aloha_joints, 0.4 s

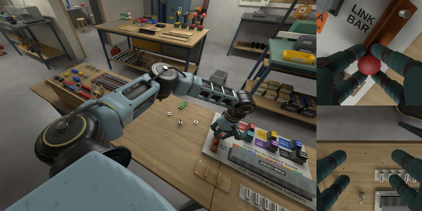R joints 64 103 -57 127 -81 92 100, 331 -401 1068, 0 0 -100, -28 96 0, 54, tips 18 -35 131, 19 35 131, -19 35 131, -19 -35 131. L joints 88 17 -105 71 -87 76 -168, 538 71 929, 0 1 -100, -74 67 1, 4, tips 19 9 131, 19 -12 131, -19 -10 130, -19 10 131. Torso joints 753. Base. Head 46 46. Camera 109 56 1454, 48 50 -72, 72 -69 0
[1.542, 0.300, -1.826, 1.244, -1.517, 1.321, -2.932, 0.04, 0.019, 0.009, 0.131, 0.019, -0.012, 0.131, -0.019, -0.010, 0.130, -0.019, 0.010, 0.131, 1.122, 1.794, -1.000, 2.221, -1.416, 1.614, 1.747, 0.48, 0.018, -0.035, 0.131, 0.019, 0.035, 0.131, -0.019, 0.035, 0.131, -0.019, -0.035, 0.131, 0.753, 0.000, 0.000, 0.000, 0.809, 0.805]

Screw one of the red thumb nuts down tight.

[1.549, 0.295, -1.847, 1.236, -1.498, 1.308, -2.694, 0.17, 0.018, 0.019, 0.131, 0.019, -0.019, 0.131, -0.019, -0.019, 0.131, -0.019, 0.019, 0.132, 1.118, 1.794, -1.007, 2.222, -1.421, 1.605, 1.748, 0.49, 0.019, -0.036, 0.130, 0.019, 0.035, 0.131, -0.019, 0.035, 0.131, -0.019, -0.035, 0.131, 0.756, 0.000, 0.000, 0.000, 0.809, 0.805]
